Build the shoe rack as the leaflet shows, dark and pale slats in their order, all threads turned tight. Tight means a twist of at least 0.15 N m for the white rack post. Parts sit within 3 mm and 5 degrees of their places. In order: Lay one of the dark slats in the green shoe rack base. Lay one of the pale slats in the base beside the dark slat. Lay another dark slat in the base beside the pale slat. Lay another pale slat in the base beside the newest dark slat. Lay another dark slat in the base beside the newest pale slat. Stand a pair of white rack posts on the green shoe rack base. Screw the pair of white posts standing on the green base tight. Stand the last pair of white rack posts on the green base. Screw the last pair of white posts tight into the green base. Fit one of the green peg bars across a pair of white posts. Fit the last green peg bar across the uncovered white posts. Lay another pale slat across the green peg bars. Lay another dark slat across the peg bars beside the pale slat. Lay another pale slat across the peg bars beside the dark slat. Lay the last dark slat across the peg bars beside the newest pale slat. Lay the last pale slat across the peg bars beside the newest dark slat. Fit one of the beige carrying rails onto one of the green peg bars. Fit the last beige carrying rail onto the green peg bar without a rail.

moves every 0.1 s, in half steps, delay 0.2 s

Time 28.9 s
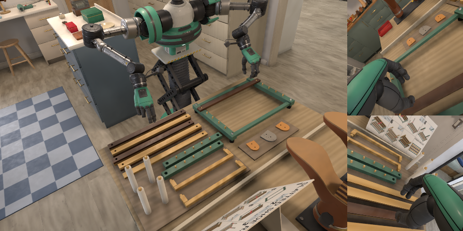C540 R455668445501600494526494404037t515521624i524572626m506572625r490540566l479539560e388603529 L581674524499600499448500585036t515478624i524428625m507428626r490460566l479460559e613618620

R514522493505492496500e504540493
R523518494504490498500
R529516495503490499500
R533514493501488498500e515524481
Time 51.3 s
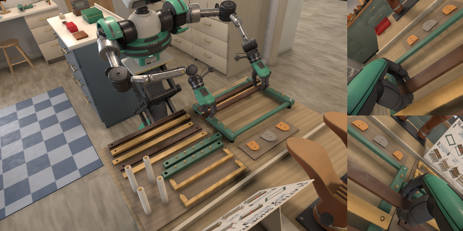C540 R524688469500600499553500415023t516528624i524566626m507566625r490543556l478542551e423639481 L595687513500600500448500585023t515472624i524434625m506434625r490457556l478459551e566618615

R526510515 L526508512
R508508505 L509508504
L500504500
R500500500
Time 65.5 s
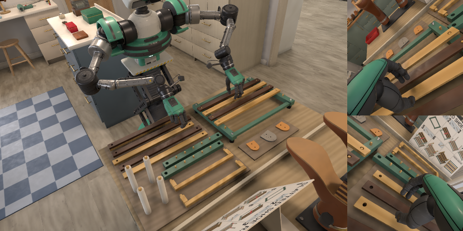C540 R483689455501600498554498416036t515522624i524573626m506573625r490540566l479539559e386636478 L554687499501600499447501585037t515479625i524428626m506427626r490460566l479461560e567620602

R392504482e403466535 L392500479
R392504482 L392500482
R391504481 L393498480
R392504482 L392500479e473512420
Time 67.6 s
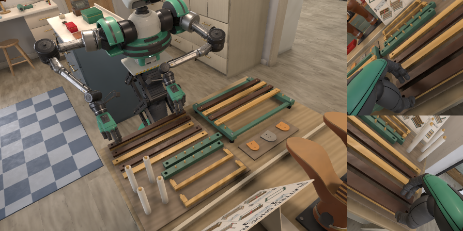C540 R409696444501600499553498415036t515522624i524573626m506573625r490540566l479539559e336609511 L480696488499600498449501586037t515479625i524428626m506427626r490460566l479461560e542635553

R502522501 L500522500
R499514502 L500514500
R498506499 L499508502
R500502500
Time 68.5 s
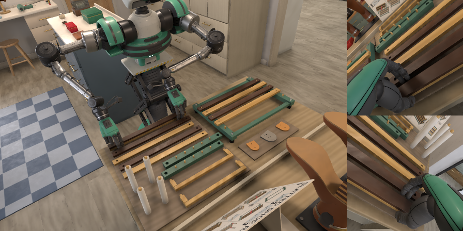C540 R409704444501600497553497415036t515522624i524572626m506572625r490540566l479539559e337612509 L480703488499600499449501586036t515479625i524428626m506428626r490460566l479461560e541638554

Rt500505500i500494500m500495500 Lt500494500i500507500m500506500
Rt500499500i500499500m500495500 Lt500499499i500502499m500506499
Rt500502499i499498499m500499499 Lt500495499i499505499m500502499
Rt501510497i499495498m500498498r500500499l500500499 Lt501487497i499507498m500503498r500500498l500499498
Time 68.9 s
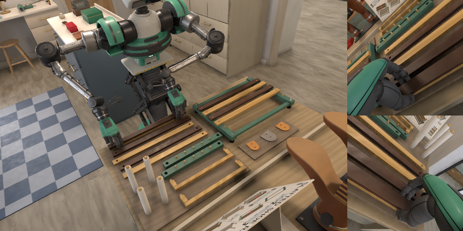C540 R409704444501600497553497415025t515526625i524566626m506566626r490540566l479539559e337612509 L480703488499600498449501586025t515475625i524435627m506435626r490460566l479461560e541638554

Rt501517496i499492498m500495498r500500497l500500497 Lt501480495i499510497m499506497r500500497l500500497
Rt502519495i499491498m500492497 Lt502479494i499511497m499507497r500500497l501500497
Rr500500497l501501497 Lr500500497l501500497
R500492500t501517495i499490497r500500497l501501497 L500492500r500500497
R500482500 L500482500t501481494i498511496m500508497r500500497l500500498
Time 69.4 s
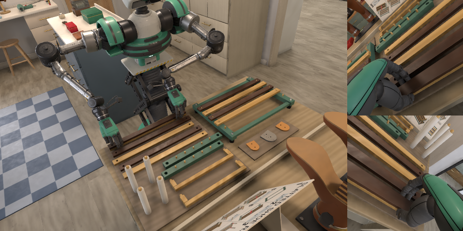C540 R409704444501600497552497415023t515527624i524565626m507566625r490540563l479539557e337612509 L480703488499600499449501586023t515474625i524436626m506435625r490460563l479461557e541638554

R508468503r500500497l500500498 L509468501t501481495r500500497l500500498
R521454504 L519452503
R544446505r500501497l500500498 L542448506r500499497l500499498
R569450507 L567450508e547462538
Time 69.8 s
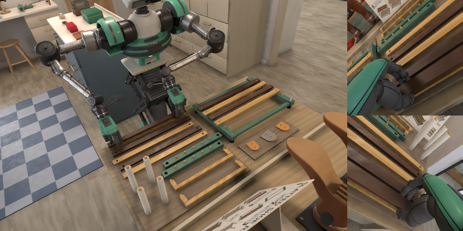C540 R409700444501600497552497415023t515527624i524565626m507565625r490540560l479540554e336610510 L481700488499600498449501586023t515473625i524436626m506435625r490460560l479461554e542636554

R588460508 L585462508e553462551
R599472510502498501500r499501499l500501499 L597472509m500507497r500499499l500499499e552470563
R603484510 L600484511e546478568
R605494511 L603492510500498500500e539480568
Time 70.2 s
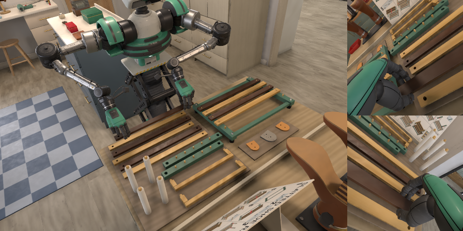C540 R423690445501600497552497415023t515527624i524565625m507565625r490541557l479540552e339613505 L494689489499600498449501586023t515474625i524436626m506436625r490459557l479460552e551629562

R608496511t502517495r500501499l500501499 L603498510r499499499l500499499
R608498513e579542442 L605500511503500499500
R608500513e584540448 L605500511
R608500511e590536454 L603498510
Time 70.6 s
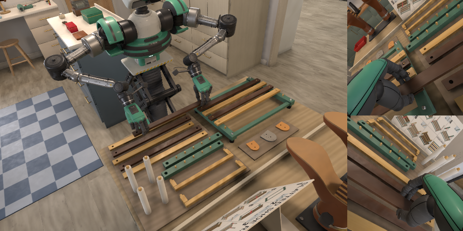C540 R446688447500600498553498415023t515527624i524565625m507565625r490542557l478541551e351624492 L517687490499600498448501586023t515474625i524436626m507436625r490458557l478459551e561625577

R608500511e596532460 L603498510498498499500
R608498511500498500500 L603500510
R607500512 L603500510
R608500511 L605498511
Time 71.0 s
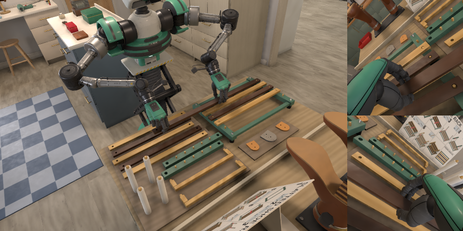C540 R469688448500600499553499415023t515527624i524565625m507565625r490542556l478542551e371631481 L540687492500600499448500585023t515474625i524436626m507436625r490458556l478458551e565622590

R609500512 L605498511
R608500511e605508497 L603498510500500500500t503481494i498511497r500499500e501488520
R608500511e605502504 L603500510
R608498511e605502511 L604498509
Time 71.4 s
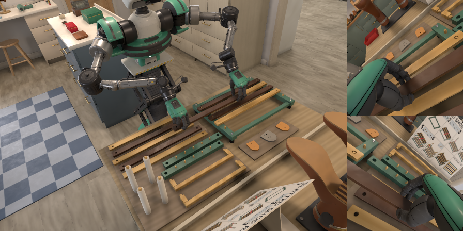C540 R492688450500600499553499415023t515527624i524565625m507565625r490542556l478542551e393637477 L563687494500600499447501585023t515474625i524436626m507436625r490458556l478458551e566621598

R608502511e605502518 L603500510
R609500509499498497500e606496528 L604498509
R609500509e606492538 L604500509
R607498508e609488550 L604498509
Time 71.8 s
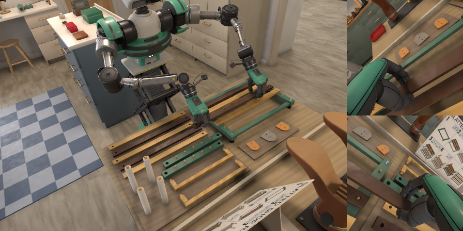C540 R515688452500600499553500415023t515527624i524565625m507565625r490542556l478542551e416637479 L586687496500600499448500585023t515473624i524436626m507435625r490457556l478458551e567620600

R597504509e603488555 L594502509500498500500
R584506507e590484559 L579506507
R557510504e566482548 L553512503500500500500
R531510501e536486529 L526510500
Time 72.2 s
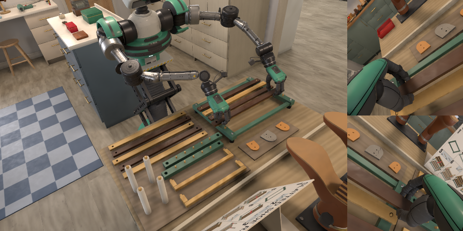C540 R538688454500600500554500416023t515527624i524565625m507565625r490542556l478542551e440634488 L609687497500600499447500585023t515473624i524436626m507435625r490457556l478458551e566621596

R511506498e516494513 L507508497
hold
L497500498
hold
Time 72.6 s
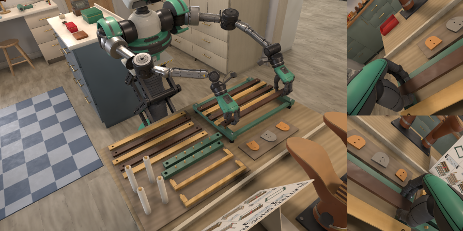C540 R546690454500600500554499416023t515527624i524565625m507565625r490542556l478542551e450632495 L617690498499600499447500585023t515473624i524436626m507435625r490457556l478458551e565623592

hold
R497510501 L496510499
R496520499 L494518498
R497520498 L494518498
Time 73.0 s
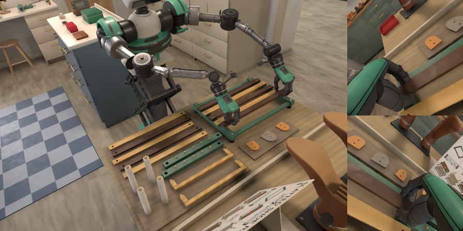C540 R546690454501600499554499416023t515527624i524565625m507565625r490542556l478542551e450631495 L617690498500600499447501585023t515473624i524436626m507435625r490457556l478458551e565623592

R498512499 L498512499
R500508500 L498510499
R500510500 L497508501
R499510502 L497510501
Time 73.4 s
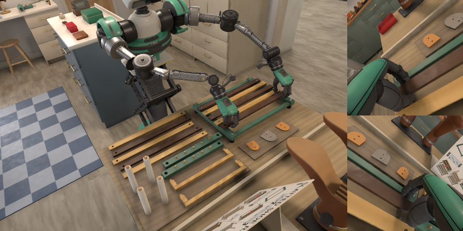C540 R546694454501600499554499416023t515527624i524565625m507565625r490542556l478542551e449633496 L617694497499600499447500585023t515473624i524436626m507435625r490457556l478458551e565624591

R499510502 L497510501
L498506499
hold
hold
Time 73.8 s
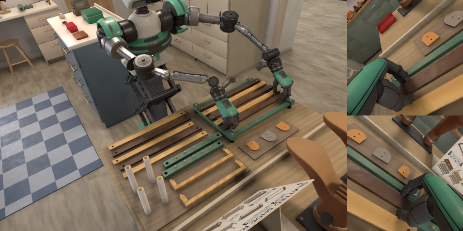C540 R546696454501600499554499416023t515527624i524565625m507565625r490542556l478542551e450634497 L616696498500600499447500585023t515473624i524436626m507435625r490457556l478458551e565625590

hold
R500500500t501509498i499495499m499496499 L499500502t502490498i499506499m500504499
R500502500t501500500i500499500m500499500 Lt500499500i500501500m500501500
Rt500499500i500501500m500501500 Lt500501500i500499500m500499500
Rt500499500i500502500m500502500 L498502499t500501500i500498500m500498500
R501500498t500499500i500502500m500503500 L501500498t500502500i500498500m500498500
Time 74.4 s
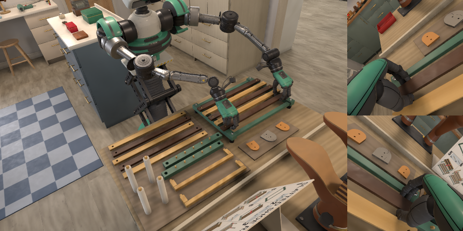C540 R546697454501600499554499416025t515526624i524566626m507566625r490542556l478542551e450634497 L616696497500600499447501585025t515475625i524435626m507435626r490457556l478458551e565625590

R501498498t500497500i500503500m500503500 L501496498t500503500i500497500m500497500
R500488500t500491500i500508500m500507500r500500503l500499503 L500484500t500508499i500491499m500492499r500501502l500501503
R496478502t500491500r500499504 L497472501t500507500m500493500r500502506
R496464502500496500500t500491500m500505500r500497504l501498506 L488458492500502500500t501506500r500501505l501502506
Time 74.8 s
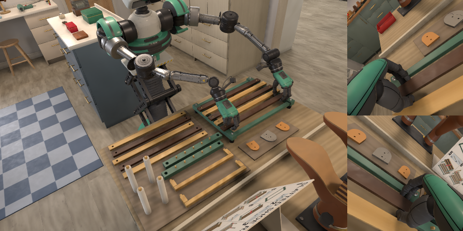C540 R546696453501600499554499416030t515524624i524569626m507569625r490542556l478542551e451634498 L616696497499600499447500585031t515477625i524431626m507431625r490457556l478458551e565626590

R493454503500492500500t500492500r500499505l500499503 L475446479500506500500t501502500l500501503
R490448501500484500500t500497500i499500500r500499505l500500503 L457444460500512500500t500499500r500500502l500500503
R486448500500474500500t500502500r500500504l500500502 L439450443500516500500r500500502l500500502
R484450499500466500500t500504500e460482462 L430454432500518500500r500500502e495480468
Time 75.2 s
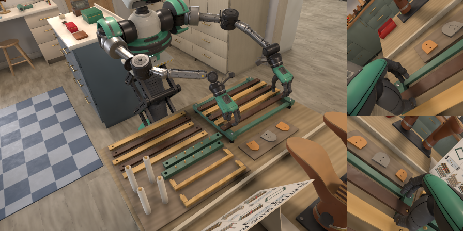C540 R545688454501600499557499418046t515514624i524575626m507575625r490540562l478540556e448632494 L613686494500600499450501586043t515483624i524424625m507425626r490459562l478460556e565622591

R481452500500460500500r500500502l501500501e461480465 L429456430500518500500i500501500r500500502e493480460
R482452502502458501500r500500501l501500501 L426456427500518500500r500500502l501500501e489484455
R482452502502460501500 L426456427500518500500e487486451
R482452502500460500500 L427456429500520500500r500501501e482486450
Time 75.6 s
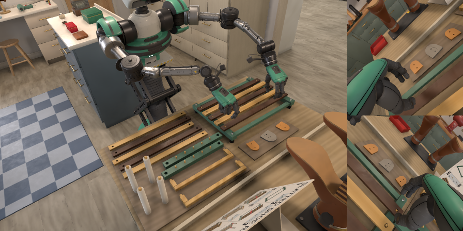C540 R541678454501600499577499436042t515518624i523575626m507576625r490540566l478540558e439629486 L597677480500600499462500592042t515482624i524425625m507425626r490459564l478460558e564619585

R480454501500458500500l500499501 L427456429500520500500r500501501l500501501e478486445
R480452501500458500500 L427454429498518499500e475486443
R481456500500460500500 L428458431498518499500e472488441
R486464500500466500500 L436466437500518500500e466490442
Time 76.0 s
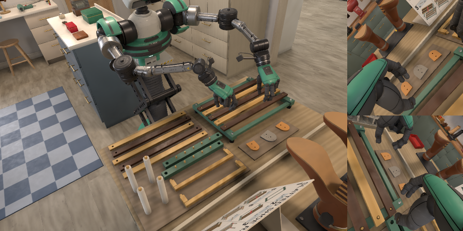C540 R538667455501600499593499463042t515518624i523575626m507576625r490540566l479539559e432626482 L581667465500600499475500597042t515482624i524425625m507425626r490460566l479461559e560615574

R487480501502472501500 L447478449500514500500
R492494502502484501500 L467492466500508500500
R496506502500492500500 L482504484500504500500
hold
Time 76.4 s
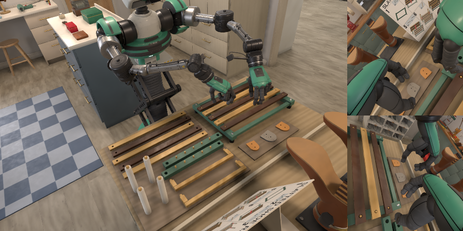C540 R534661455501600499599499485042t515518624i523575626m507576625r490540566l478539560e430624480 L568661453500600499487501599042t515482624i524425625m507425626r490460566l478461560e553613562

L500500500
hold
hold
hold
B503494495
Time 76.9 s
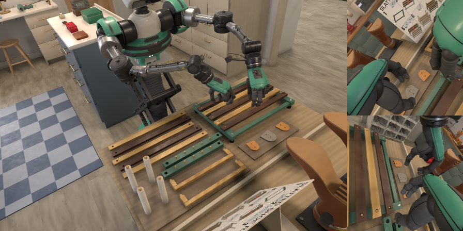C540 R534662455501600499599499488042t515518624i523575626m507576625r490540566l478539560e430625480 L566662452500600499488501599042t515482624i524425625m507425626r490460566l478461560e552614559

B508484486
L496500495500500500500 B513472477
B517462469
B521453462
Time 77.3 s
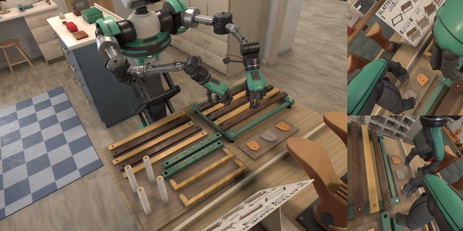C540 R529661450501600498599499485042t515518624i523575626m507576625r490540566l478539560e426625478 L561661445499600499490501600042t515482624i524425625m507425626r490460566l478461560e549614555

B524447456
B525443453
B525441451
B525442452
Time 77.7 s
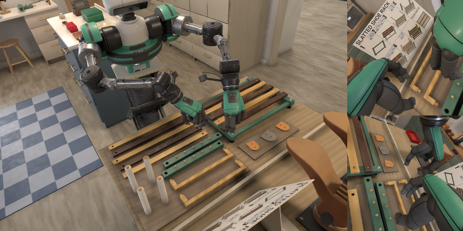C540 R498662420501600499596499473042t515518624i523575626m507576625r490540566l478539560e402625463 L529662412499600499503501600042t515482624i524425625m507425626r490460566l478461560e533614526

B524446455
B521452460
B518459466
B514469474
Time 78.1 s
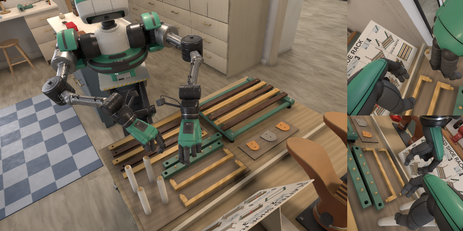C540 R458662392501600499591499460042t515518624i523575626m507576625r490540566l478539560e369625447 L487662379500600500517500599042t515482624i524425625m507425626r490460566l478461560e508614491

R505496505 B510480483
B504492492
hold
hold
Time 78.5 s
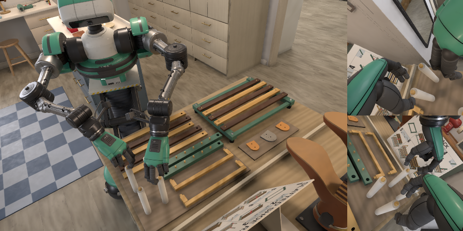C540 R436662380501600499588498453042t515518624i523575626m507576625r490540566l478539560e349625441 L465662366500600500523500597042t515482624i524425625m507425626r490460566l478461560e491614473

hold
hold
hold
L498500500
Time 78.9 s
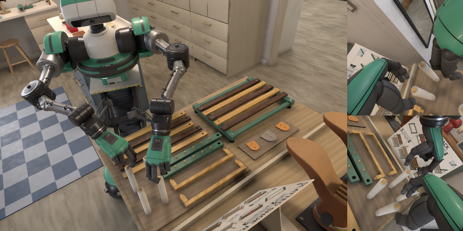C540 R438662381501600499589499454042t515518624i523575626m507576625r490540566l478539560e349625441 L467662367499600499523501597042t515482624i524425625m507425626r490460566l478461560e491614473

hold
hold
R506522501 L505522503
R508546500502498500500 L507546504500498500500
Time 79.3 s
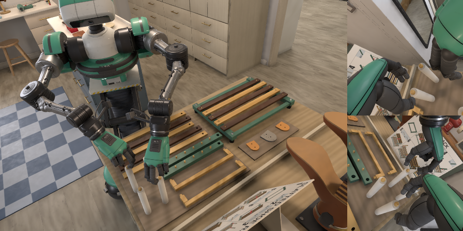C540 R437662381501600499588499453042t515518624i523575626m507576625r490540566l478539560e348625441 L466662366499600499523501597042t515482624i524425625m507425626r490460566l478461560e490614473

R508552500 L506554501
R504542501500500500500 L502542500
R500530500 L500530502
R498520502 L500520502
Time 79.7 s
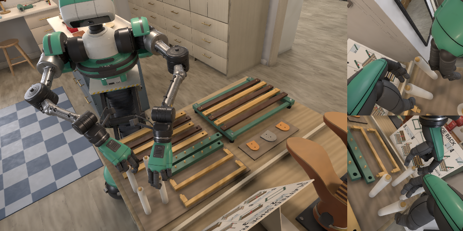C540 R439671381500600500589500454042t515518624i523575626m507576625r490540566l478539560e351628442 L468671367499600500522501597042t515482624i524425625m507425626r490460566l478461560e491617473

R498510502
L500502500
hold
hold
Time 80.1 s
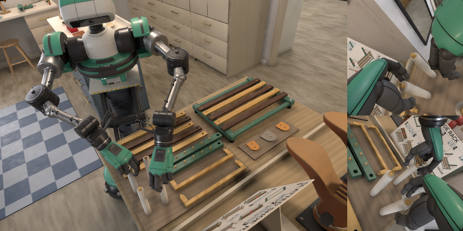C540 R439675381500600499589499454042t515518624i523575626m507576625r490540566l478539560e350630442 L467675367499600499522501597042t515482624i524425625m507425626r490460566l478461560e491620473

Rt500502500i500496500m500497500 Lt500497500i500503500m499503500
Rt500504500i500494500m500495500 Lt500495500i500505500m499506500
Rt500504500i500494500m500495500 Lt500495500i500505500
Rt500504500i500494500m500495500 Lt500496500i500505500m500506500
Rt500504500i500494500m500495500 Lt500496500i500505500m500505500
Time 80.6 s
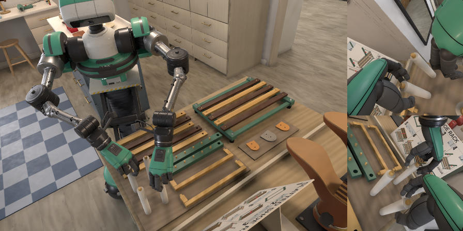C540 R439675381500600499589499454036t515521624i523570626m507572625r490540566l478539560e350630442 L467675367499600499522501597034t515479624i524429625m506429626r490460566l478461560e491620473

Rt500504500i500494500m500495500 Lt500496500i500505500m500506500
Rt500504500i500494500m500495500 Lt500496500i500505500m500506500
Rt500504500i500494500m500495500 Lt500496500i500505500m500506500
Rt500504500i500493499m500495500 Lt500495500i500505500m500506500
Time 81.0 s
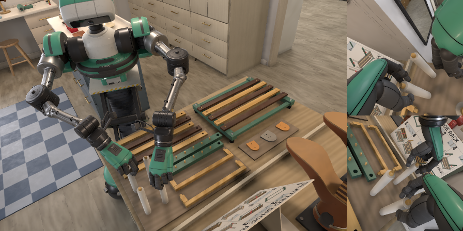C540 R439675381500600499589499454024t515525624i523563626m507566625r490540566l478539560e350630442 L467675367499600499522501597023t515474624i524435625m506436626r490460566l478461560e491620473

Rt499500500i500493499m500495500 Lt500500499i500506500m500501500
Rt500504499i500497499m500499499 Lt500493498i499503499m500503498r500500499l501500499
Rt501512497i499496498m499497498r500500498l500501498 Lt501486496i499504498m500505497r500500497l501500497
Rt502519495i498494498m499495497r500500497l501500497
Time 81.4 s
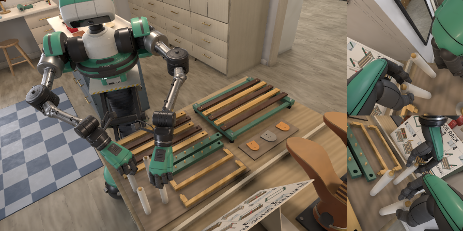C540 R439674381500600499589499454018t515525625i524557626m507561626r490540566l478539560e350630442 L467674367499600499522501597019t515474625i524440626m506440626r490460566l478461560e491620473

Rt502518495i498492497m499493497r500500497l501501497 Li499505498r500500497l501500497
Rt502517495i498491497m500491497r500500497l501501497 L500496500m500506497r500500497l501499497
R500492500r500500497 L500488502i499506498
R500484500r500500497l500500498 L499476504500496500500r500500497l500500498
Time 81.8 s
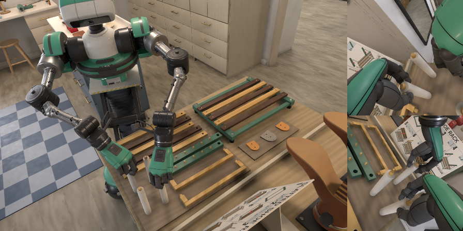C540 R439675381500600499589499454015t515529624i524558626m506562625r490540563l479540556e350630442 L468675367499600499522501597017t515471624i524438625m506440625r490460562l479461556e491620473

R497474503500498500500t501517495r500500497l500500498 L499468512500486500500t501487497l500500498
R490468506500496500500 L499464524500476500500r500499497l500500498
R477468509500492500500r500501497l500501498 L500468537500462500500t502486496i499507498m500507497l500499498e537464527
R468472515500486500500 L500478547502452500500t502484496r500499498e535464528
